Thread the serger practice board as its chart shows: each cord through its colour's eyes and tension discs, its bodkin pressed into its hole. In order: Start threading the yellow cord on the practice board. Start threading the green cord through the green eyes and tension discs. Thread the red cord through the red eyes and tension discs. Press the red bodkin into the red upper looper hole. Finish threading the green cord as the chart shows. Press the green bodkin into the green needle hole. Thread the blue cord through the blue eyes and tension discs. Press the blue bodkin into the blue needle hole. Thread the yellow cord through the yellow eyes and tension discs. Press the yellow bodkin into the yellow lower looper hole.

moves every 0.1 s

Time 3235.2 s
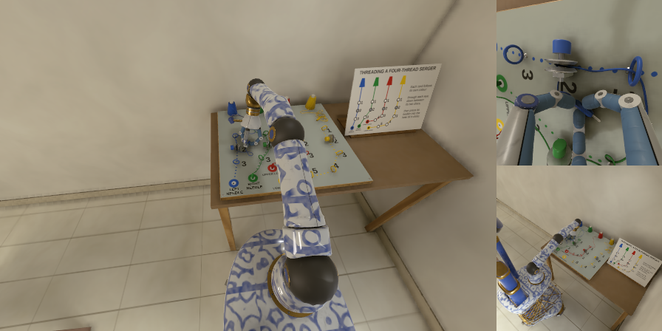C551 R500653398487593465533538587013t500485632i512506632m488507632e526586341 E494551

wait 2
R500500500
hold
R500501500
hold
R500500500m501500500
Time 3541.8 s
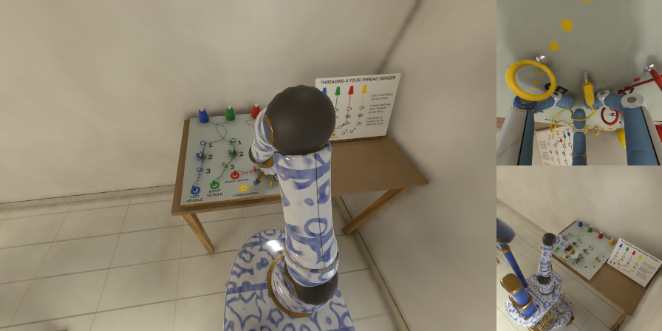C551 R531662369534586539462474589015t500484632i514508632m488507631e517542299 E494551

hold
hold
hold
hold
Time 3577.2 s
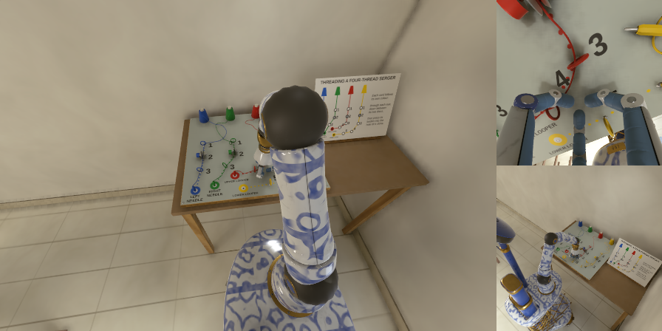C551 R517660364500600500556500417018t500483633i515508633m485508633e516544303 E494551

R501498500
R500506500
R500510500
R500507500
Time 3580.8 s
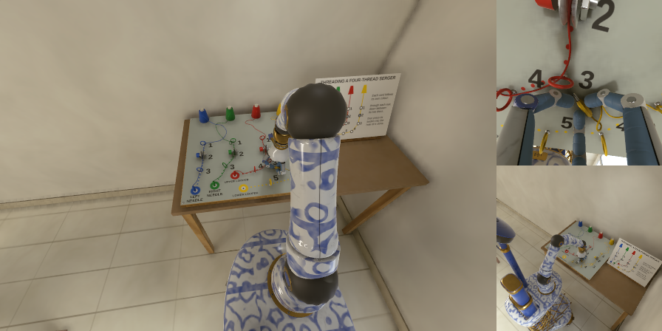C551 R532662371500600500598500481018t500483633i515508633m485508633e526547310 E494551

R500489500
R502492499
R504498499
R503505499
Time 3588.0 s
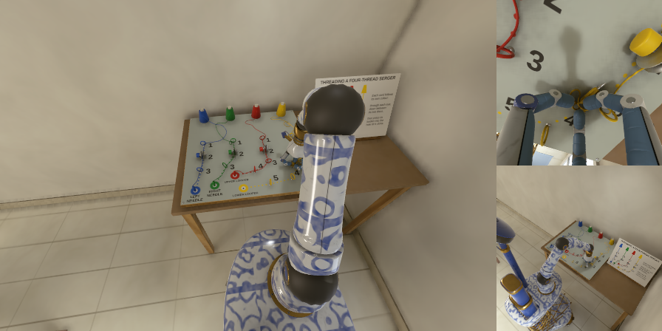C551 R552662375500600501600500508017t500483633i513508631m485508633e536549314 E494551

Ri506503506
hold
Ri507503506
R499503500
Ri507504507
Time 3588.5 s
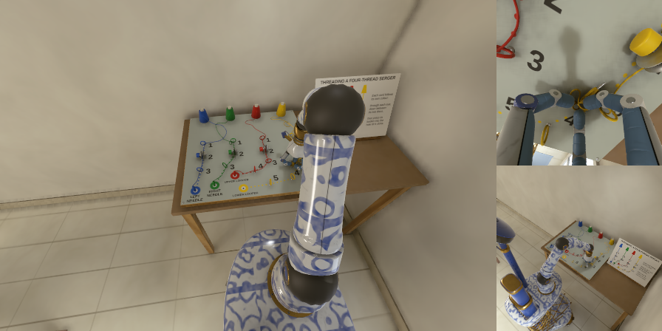C551 R552662375500600501600500508017t500483633i513508631m485508633e535549314 E494551

R500502500i508504507
hold
Ri508504507
Ri509504507
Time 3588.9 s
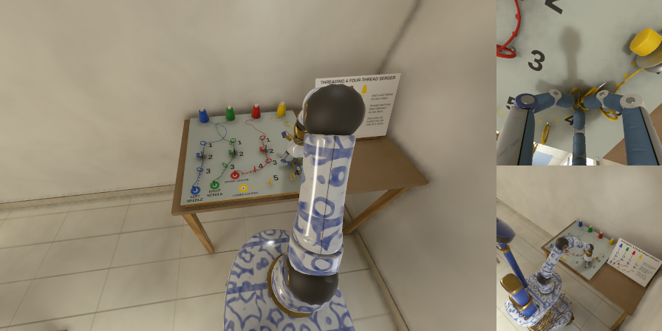C551 R552662375500600501600500508017t500483633i513508632m485508633e535549313 E494551

R500502500
hold
R500502501i509504506
R500502501i509505506
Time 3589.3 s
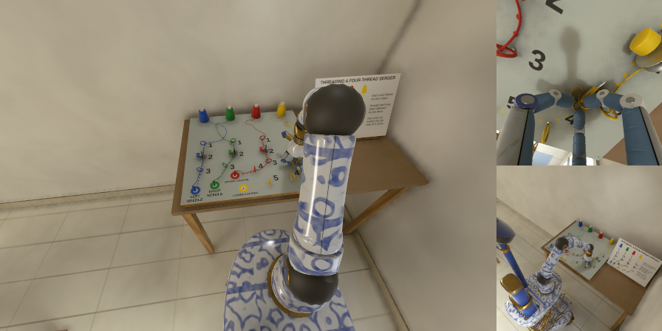C551 R552661375500600500600500508017t500483633i514508633m485508633e535549313 E494551

hold
R500502500
R500501500i508504505
hold
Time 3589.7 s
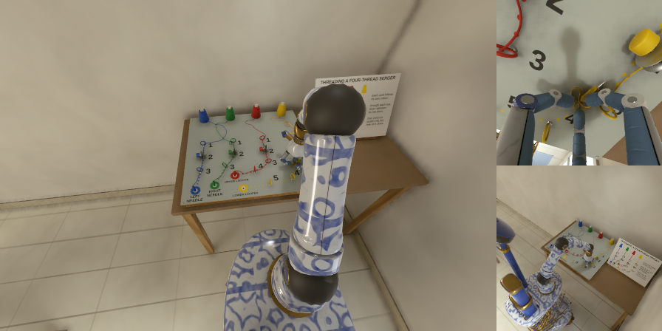C551 R552661375500600500600500508020t500483633i517509634m485508633e535549313 E494551

Ri506503504
hold
R500501501i504503503
Ri503502503
R500501500i503502502
Ri502501502
R500500500i501501501
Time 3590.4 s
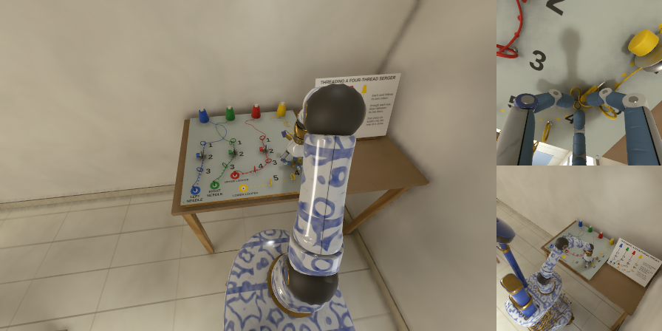C551 R552661375500600500600500508020t500483633i518510635m485508633e535549313 E494551

hold
Ri500501500
R500500500i499500500
R500499500i499500499
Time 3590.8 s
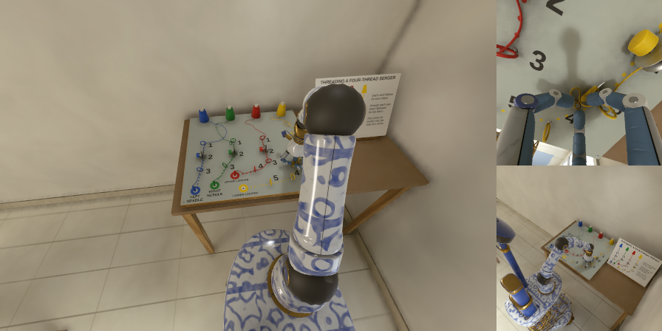C551 R551661375500600500600500508020t500483633i518510635m485508633e535549313 E494551

Ri498499499
R500499500i498499498
R500499500i498498499
Ri498499499
R500499500
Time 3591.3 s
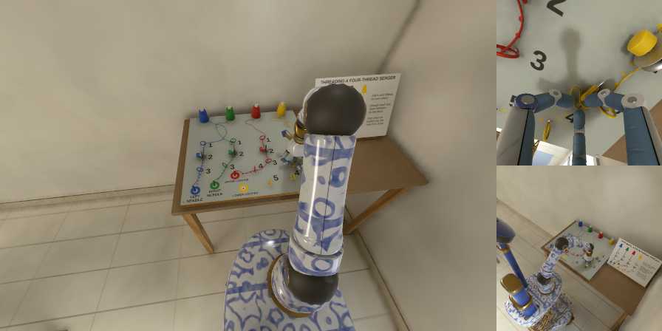C551 R551660375500600500600500508018t500483633i515509633m485508633e535548313 E494551

hold
R500498500t500498500i502501500m498501500
R500495500
R500493500
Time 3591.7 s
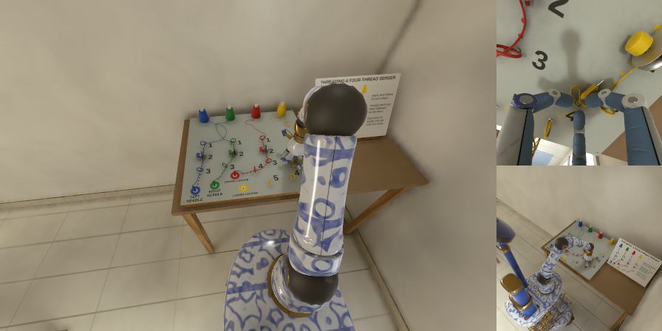C551 R551659375500600500600500508021t500482633i516510633m484509633e535548312 E494551

R500492500
R500492500
R500492500
R500494500
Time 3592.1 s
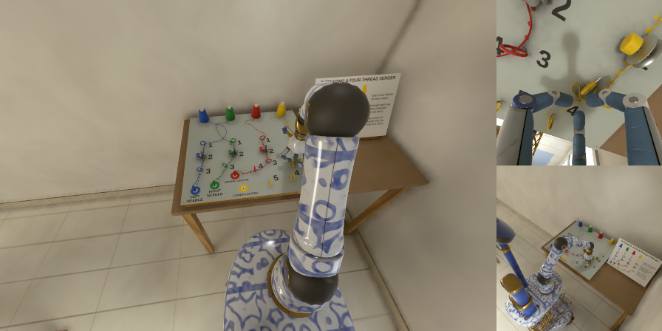C551 R551655375500600500600500508022t500481633i517510633m484509633e535547310 E494551

hold
hold
hold
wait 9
R501495501498494500500t500501499i499499499m501500499
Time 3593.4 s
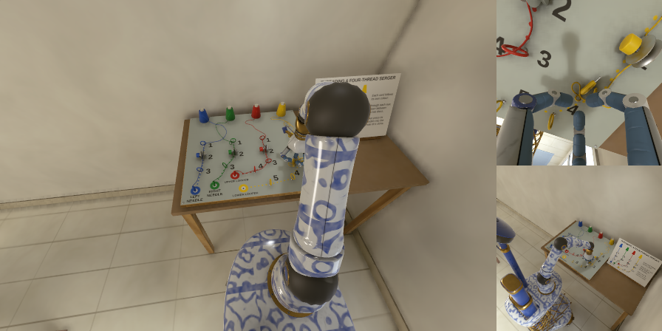C551 R551655375500600500600500509022t500481633i517510633m484509633e535547310 E494551

R502492502496488500500
R502493503495485501500t500501500
R502496503494483501500i499500500
R502498503494483502500
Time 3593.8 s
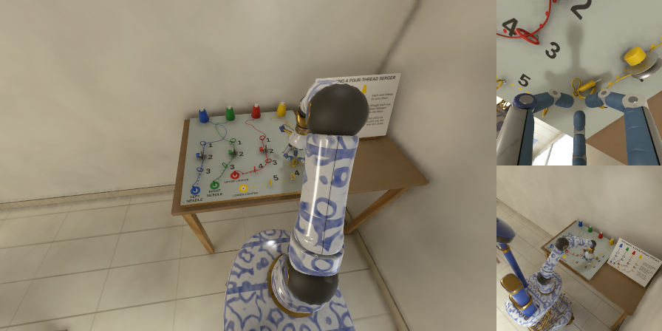C551 R552652376500600492595503532020t500482633i516509632m484509632e537548313 E494551

R502500503494483502500e509508510
R502500503495482502500
R502500503495483503500
R502501503494483503500
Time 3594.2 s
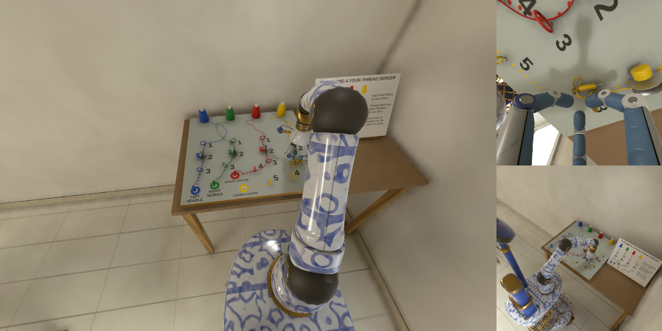C551 R553652377499599483583510555020t500482633i515509632m484510632e540552317 E494551

R502501503494483503500
R502501503495483504500
R502501503495483504500
R502502503494483505500
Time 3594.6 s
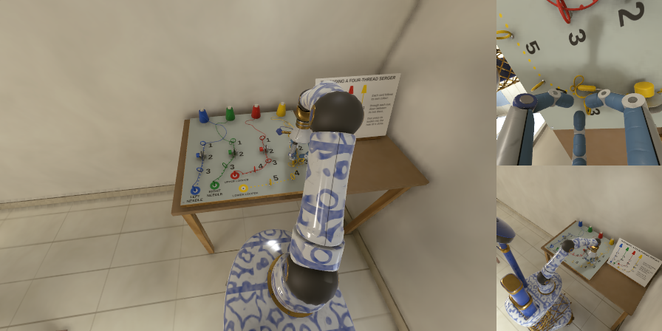C551 R554653379499597475565520574020t500482633i515509632m484510632e542557322 E494551

R502502503494484505500
R503502503495484505500
R502502503495484505500
R502502503495484506500
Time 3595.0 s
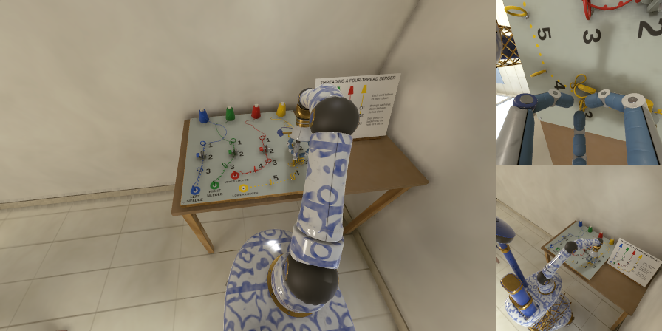C551 R555653380498594466543531585020t500482633i515509632m484510632e545562326 E494551

R502502503495484506500
R502502503494484507500
R502502503494484507500
R502503503495484507500
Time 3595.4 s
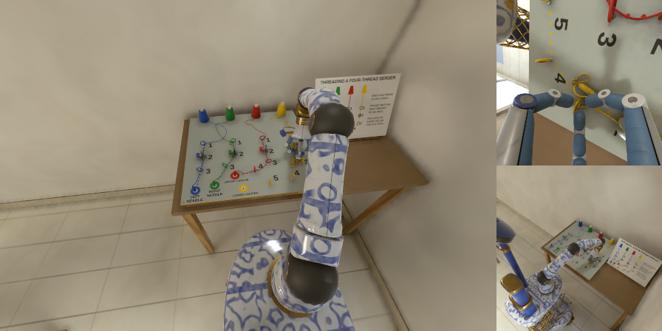C551 R556654381497591458517542589020t500482633i515509632m484510632e547569331 E494551

R502503502496485507500
R501501501497491504500
hold
R500500500
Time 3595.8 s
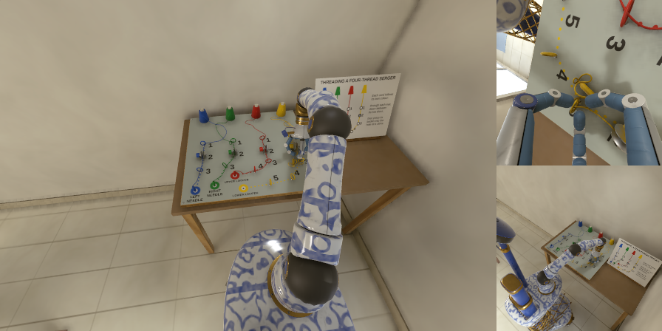C551 R556655381498589455505545589020t500482633i515509632m484510632e548573333 E494551

R500500500500500500500
R500500500
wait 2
R497503498
R494507496
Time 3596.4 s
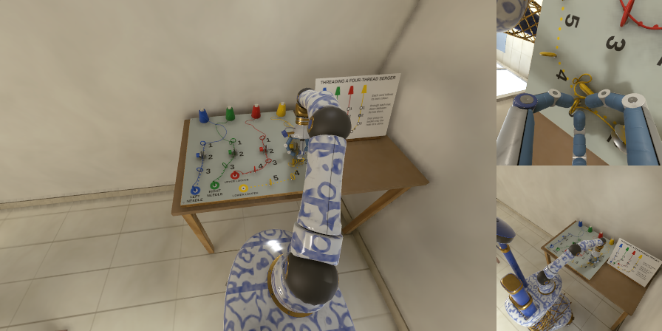C551 R556655381498589455505545589020t500482633i515509632m484510632e548573333 E494551

R494511496
R495512497
R496511498
R498510499
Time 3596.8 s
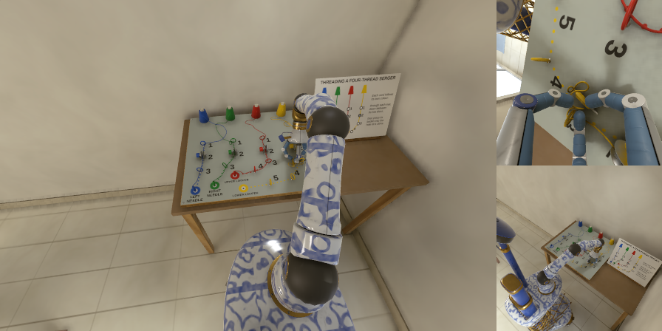C551 R554660380498589455505546589020t500482633i515509632m484510632e547573334 E494551

R499508499
R500506500
R500503500
Rm500500501
hold
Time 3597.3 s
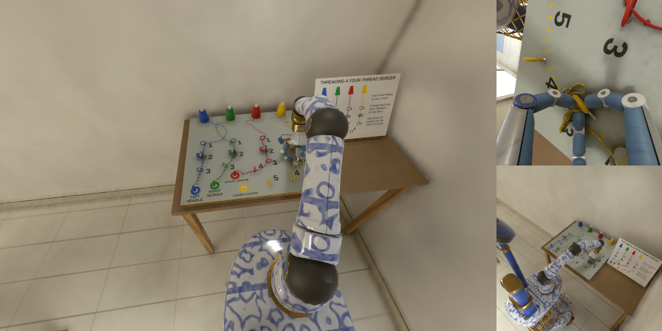C551 R553663380498589455505545589019t500482633i515508632m485508632e547574334 E494551

hold
R500500499i500501501
R500499499t500503500i498500501m502500501
Rt500505500i496498501m504498501
Rt500505500m504498500
Rt500501499i498499499m502499499
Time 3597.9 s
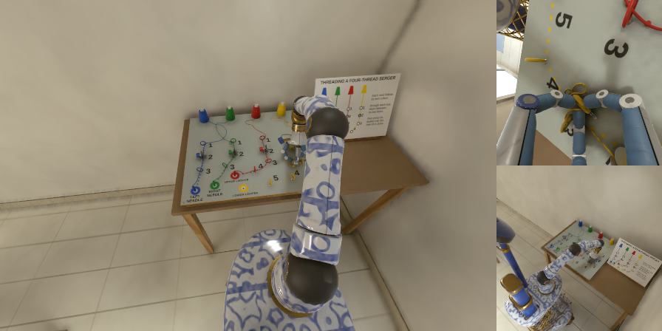C551 R553662379498589455505545589014t500485633i513508633m487507633e547574334 E494551

Rt500503498i497498498m503499498
hold
Rm502499499
hold
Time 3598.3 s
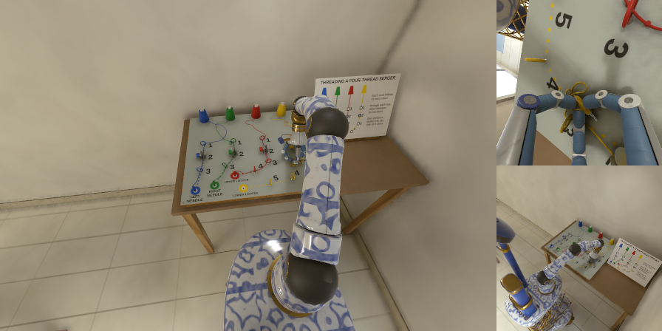C551 R553662379498589455505545589012t500487632i512507633m488506632e547574334 E494551

hold
R499497500
R499494500
R499493500
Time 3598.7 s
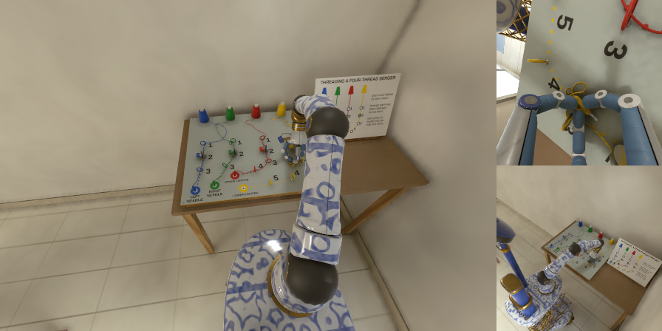C551 R553661379498589455505545589010t500488631i512507633m488506632e547573334 E494551

R499493500
R498493500
R498493500
R499495500
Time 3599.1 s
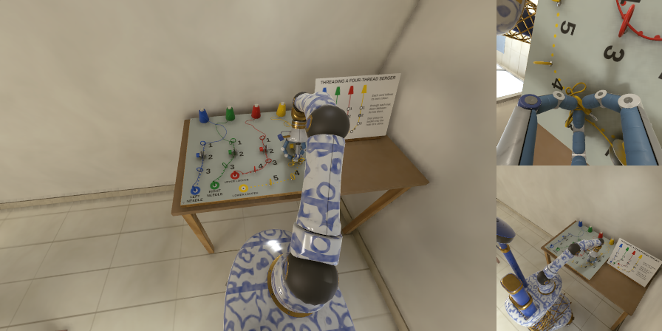C551 R552658380498589455505545589010t500488631i512507633m488506632e547572333 E494551

hold
hold
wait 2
R498496500502498500500
R497492500503496500500
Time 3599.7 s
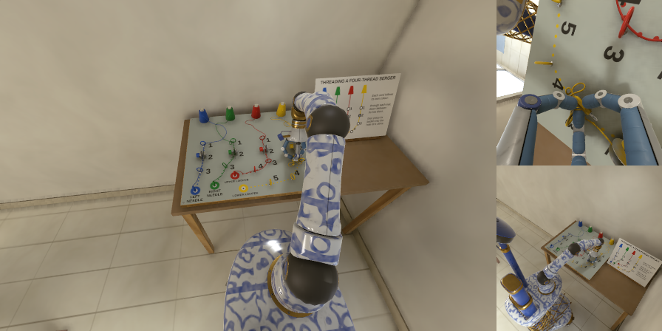C551 R552657380498590456504544590010t500488631i512507633m488506632e546571332 E494551

R495489499504495501500
R494488499506494501500
R494486499506493500500
R495485499506493500500
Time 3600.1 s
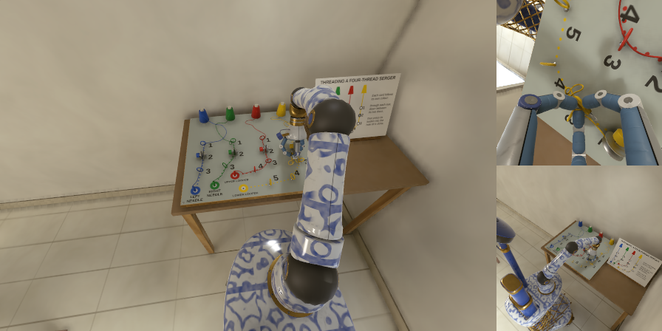C551 R550652379501593463495537593010t500488631i512506633m488506632e545564328 E494551

R496485499506493500500
R496485498506493501500
R496485498506494501500
R498485498506494501500
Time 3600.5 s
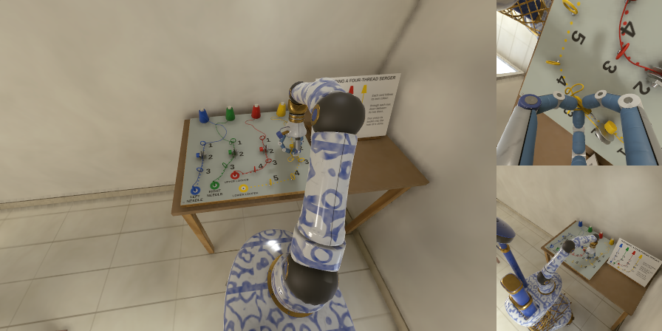C551 R548646379504596472486528595010t500488631i512506633m488506632e543556321 E494551

R499485497505495501500
R500485497504495501500
R501485496504495501500
R501485496504496501500
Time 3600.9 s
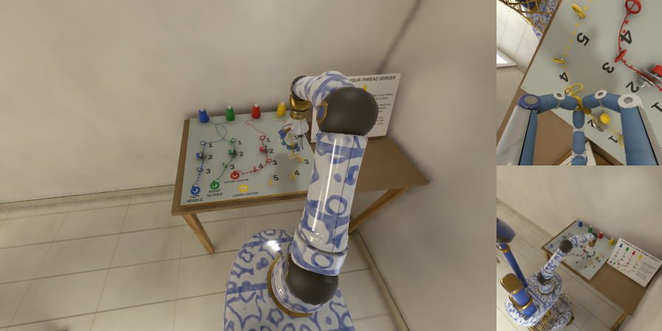C551 R548640378505598479477521595010t500488631i512506633m488506632e543551315 E494551

R502485496504496501500
R503485495504496501500
R504485495504496501500
R504486495503496501500
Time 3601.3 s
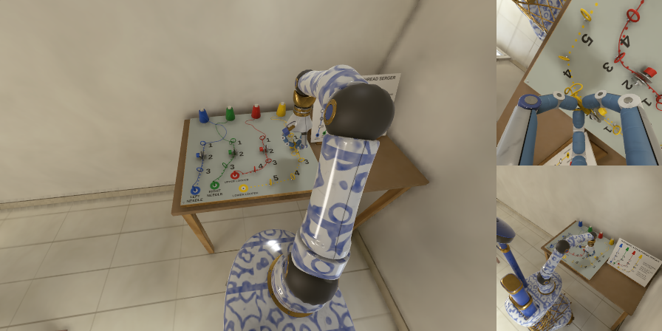C551 R549633376504599486471515595010t500488631i512506633m488506632e543546308 E494551

R505486495503496501500
R505487495503496501500
R505487495503497501500
R506487495502497501500
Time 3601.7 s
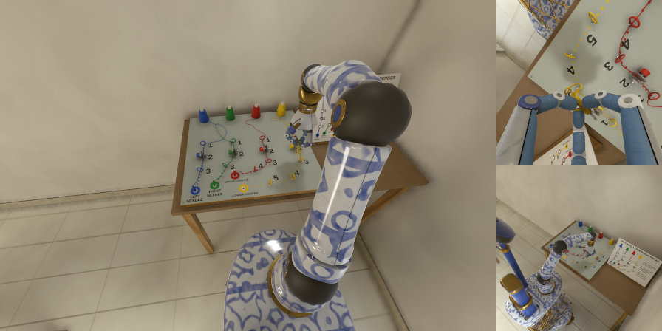C551 R551627374503600491466510594010t500488631i512506633m488506632e543542302 E494551

R506486494502498501500
R506487495502498501500
R506487495502498501500
R506487495502498500500
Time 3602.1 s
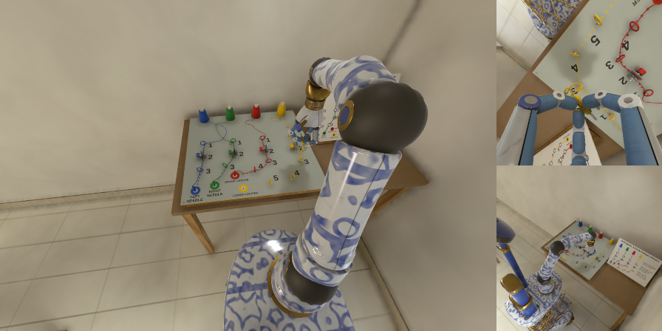C551 R554622372502600494462506592010t500488631i512506633m488506632e543540297 E494551

R506487494501498500500
R507487494501498501500
R507488495502498501500
R506489495502498501500
